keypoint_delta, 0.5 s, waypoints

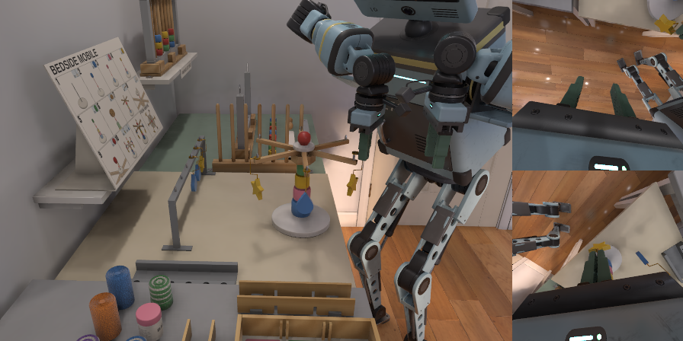R 263 400 921, 0 100 0, -54 0 -84, 3. L 363 337 763, 0 100 1, 13 -1 99, 50. Base. Camera 653, 0 43 90, 100 1 0

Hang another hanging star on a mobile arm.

R497518500497499496502499504 L500500500501500500499500500 B500500500
